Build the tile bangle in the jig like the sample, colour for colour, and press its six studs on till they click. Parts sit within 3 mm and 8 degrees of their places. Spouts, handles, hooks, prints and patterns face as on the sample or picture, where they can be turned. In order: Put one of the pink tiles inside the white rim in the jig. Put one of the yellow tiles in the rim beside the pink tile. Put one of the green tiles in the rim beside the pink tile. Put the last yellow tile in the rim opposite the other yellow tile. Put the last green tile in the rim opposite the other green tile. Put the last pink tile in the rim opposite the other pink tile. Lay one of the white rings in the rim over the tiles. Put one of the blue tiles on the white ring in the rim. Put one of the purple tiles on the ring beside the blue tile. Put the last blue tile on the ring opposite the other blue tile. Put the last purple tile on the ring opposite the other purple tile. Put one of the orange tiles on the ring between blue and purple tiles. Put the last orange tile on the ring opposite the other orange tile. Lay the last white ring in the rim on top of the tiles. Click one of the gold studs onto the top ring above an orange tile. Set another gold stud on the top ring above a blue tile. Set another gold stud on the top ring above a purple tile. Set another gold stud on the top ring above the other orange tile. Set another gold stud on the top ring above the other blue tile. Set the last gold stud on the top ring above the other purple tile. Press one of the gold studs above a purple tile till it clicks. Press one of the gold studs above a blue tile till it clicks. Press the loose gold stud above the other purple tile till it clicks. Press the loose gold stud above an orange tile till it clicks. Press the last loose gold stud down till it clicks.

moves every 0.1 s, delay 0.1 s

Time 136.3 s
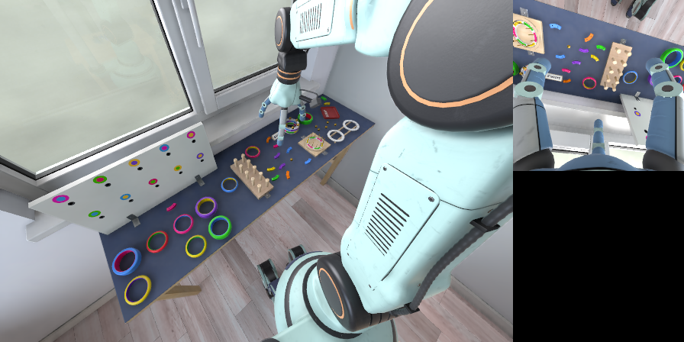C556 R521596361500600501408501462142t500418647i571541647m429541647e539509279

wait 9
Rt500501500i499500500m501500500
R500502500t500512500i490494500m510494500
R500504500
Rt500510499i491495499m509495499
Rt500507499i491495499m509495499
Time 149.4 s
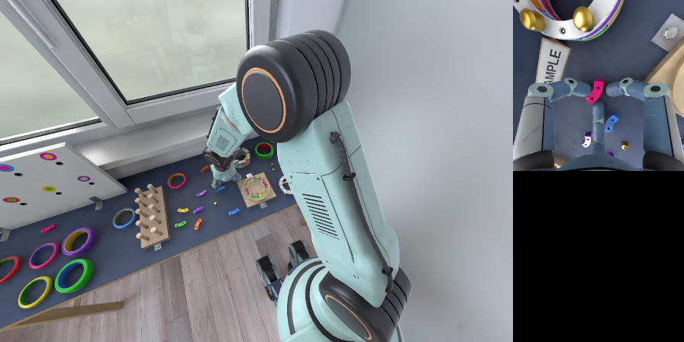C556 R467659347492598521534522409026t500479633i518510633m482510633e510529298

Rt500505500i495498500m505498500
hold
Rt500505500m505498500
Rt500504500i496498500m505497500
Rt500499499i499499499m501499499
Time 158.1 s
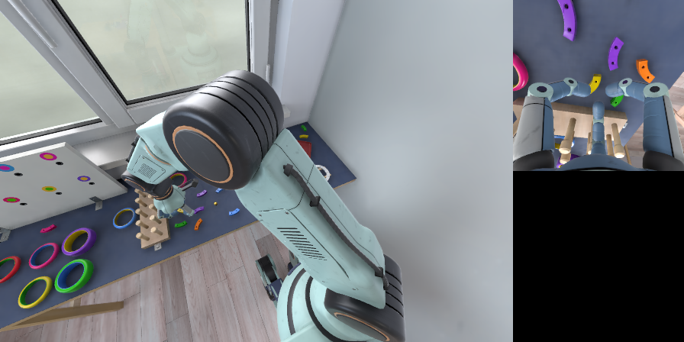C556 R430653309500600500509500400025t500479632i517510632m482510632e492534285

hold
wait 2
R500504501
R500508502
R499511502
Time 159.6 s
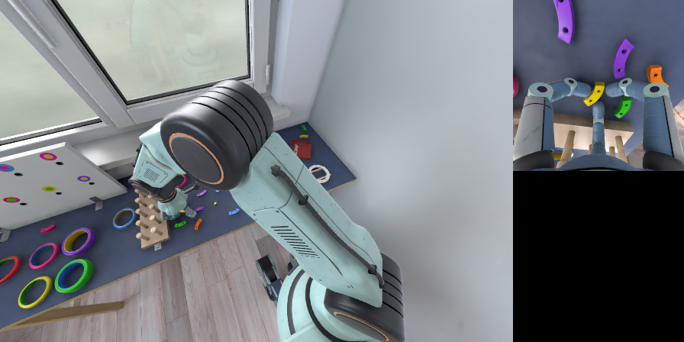C556 R430659310500600500509500400024t500480632i517510632m483510632e489537287

Rt500504500i496497500m504497500
Rt500499500i496497500m504497500
Rt500500499i498499499m501499499
Rt500503497i496498496m503498496
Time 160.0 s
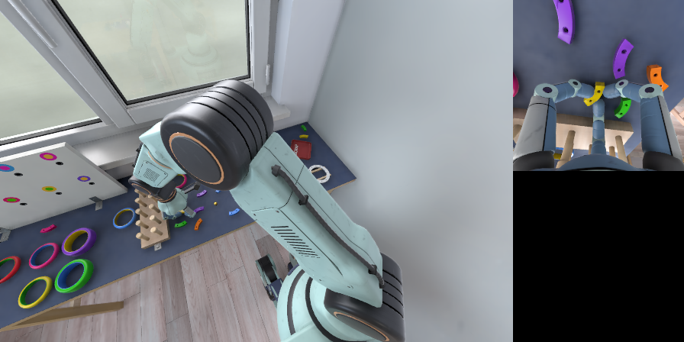C556 R430659310500600500509500400015t500484633i513508633m487508633e489537287

Rt500506496i495496494m505497495
Ri496496496
Rt500506497i497495497m503496498
hold
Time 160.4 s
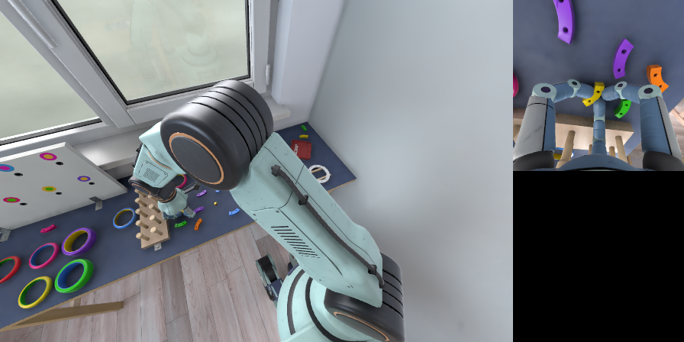C556 R430659310500600500509500400012t500484632i510508631m490508630e489537287

Rm501495499
Ri498494498
R500499500
R500494500
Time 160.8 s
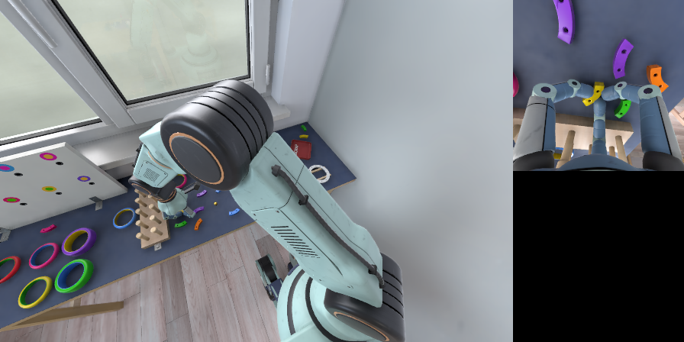C556 R430659310500600500509500400012t500484632i510508631m490508631e489537287

R500487500
R501480500500501500500
R502475501500503500500
R507473504500507500500
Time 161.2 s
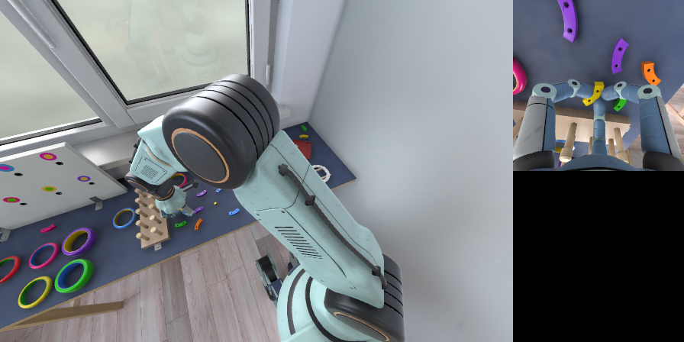C556 R430654310500600500508500400012t500483633i510508631m491507631e492534286

R512472506500513500500i499493497m500495499
R520475510500521500500
R528480514500529499500
R533487517500535499500
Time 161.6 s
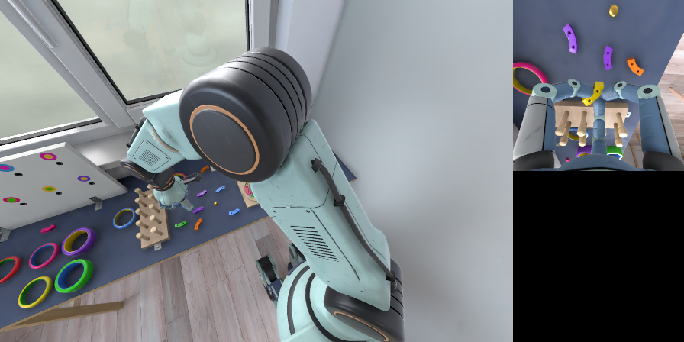C556 R436642312499600500488500401012t500483633i510507631m490507632e499527284

R537493519500539499500
R539498520500541499500
R540499521500543499500
R540500521500543500500
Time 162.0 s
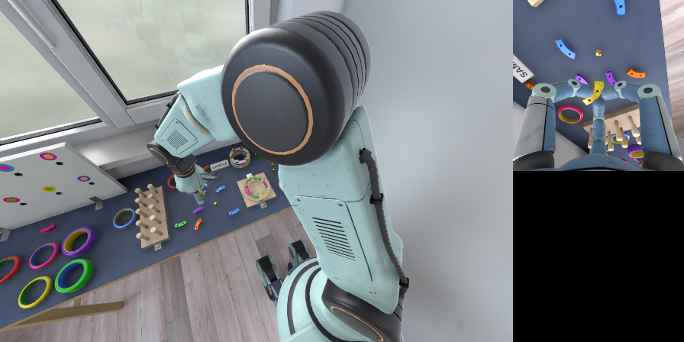C556 R451638320500600500436500423012t500483633i511507632m490507632e510521285

R540500520500543500500
R540500520500543499500t500507495i499494498m500495498
R540500520500542499500
R539501520500541499500
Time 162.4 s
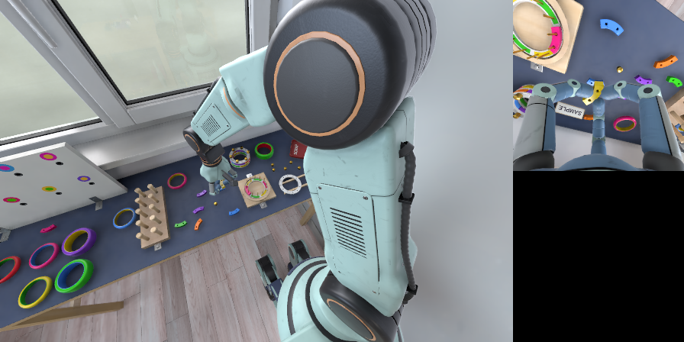C556 R469638329499600500402499478012t500483633i511507632m489507632e518518286

R536503518500538499500
R532506516500534499500
R528508514500530499500
R519510510500520499500
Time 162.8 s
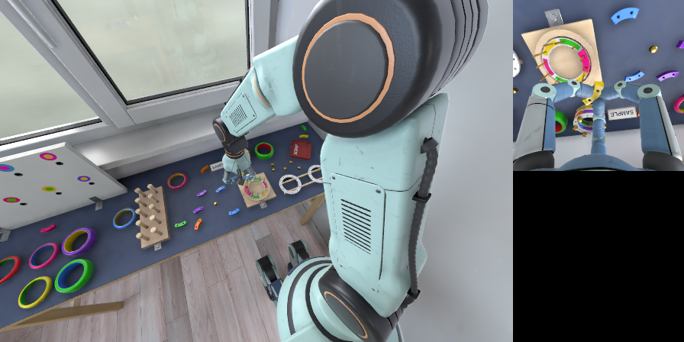C556 R485640337499600500406500535012t500483633i511507632m489507632e524517288

R509509505501510499500
R503506502
R501502500500501500500
hold
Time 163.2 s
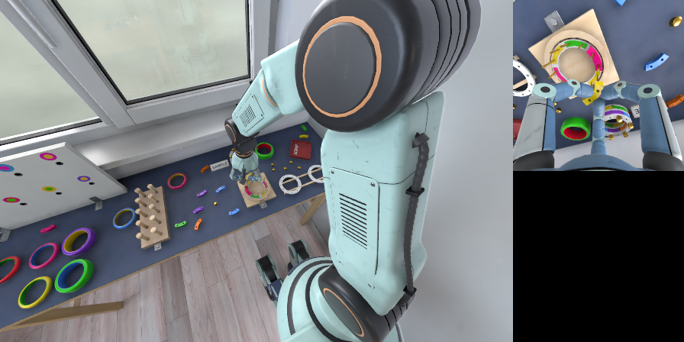C556 R491643339500600500415500553012t500483633i511507632m489507632e525518290

hold
hold
R500501500502499502500
R500501500504499507500
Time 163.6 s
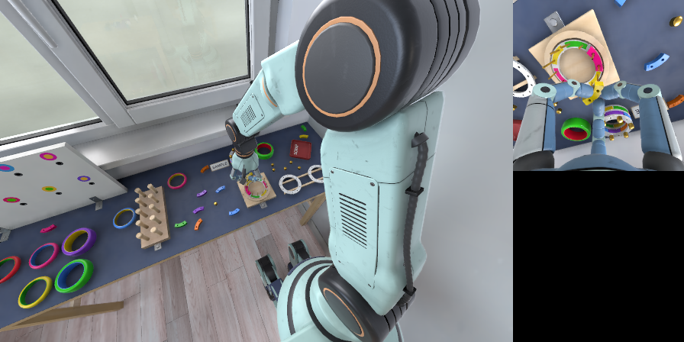C556 R491643339500600500415499553012t500483633i511507632m489507632e525518290

R501502500504499508500
R501504500
R500505500
R500505500
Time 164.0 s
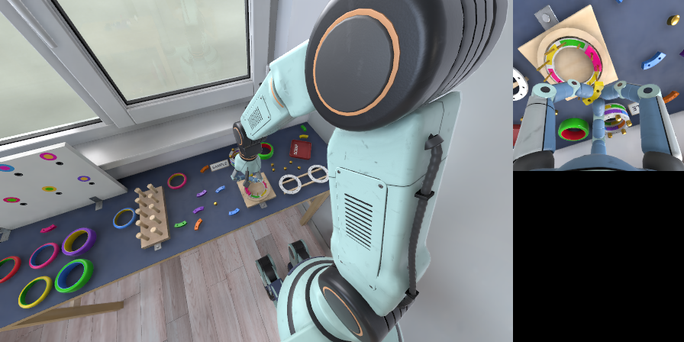C556 R491645339492600504415491552012t500483633i511507632m489507632e527516289

R500505500
R500506500
R500506500
R500505500
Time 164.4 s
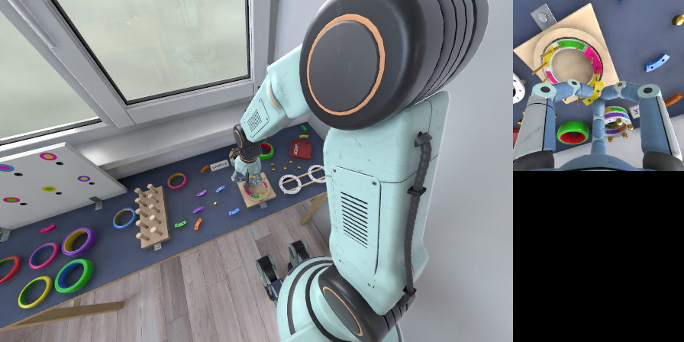C556 R491647339492600504415491552012t500483633i511507632m489507632e526517290

R500505500
R500505500
R500505500
R501506500
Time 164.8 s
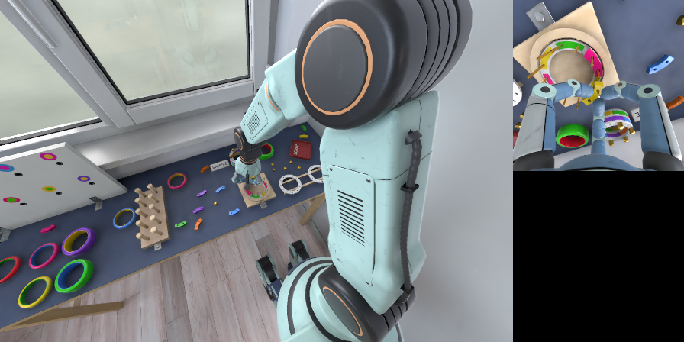C556 R491649339492600504415491552012t500483633i511507632m489507632e525518292

R501506500
R500505500
R500505499
R500506499
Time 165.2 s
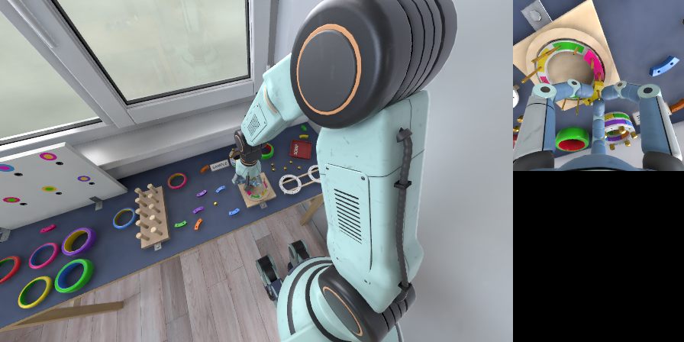C556 R491652339492600504415491552012t500483633i511507632m489507632e524519293

R500506500
R500505500
R500504500
hold
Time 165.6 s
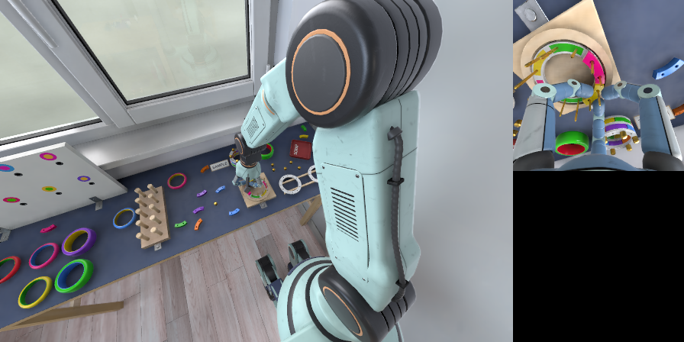C556 R491654339492600504415491552012t500483633i511507632m489507632e523521295

hold
R501500500t500506496i499496498m500497499
R501499500t500502499i500499500m500499500
R500499500t500499500i501500500m499500500
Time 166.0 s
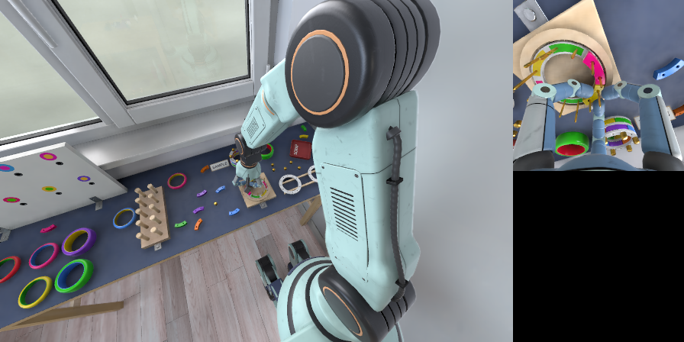C556 R491654339492600504415491552013t500483632i511507632m489507632e523521295

R500498500t500496500i503501500m497501500
R500492500t500494500i505502500m495502500
R500485500t500496500i505503500m495503500
R499478499t500499500i504502500m496503500
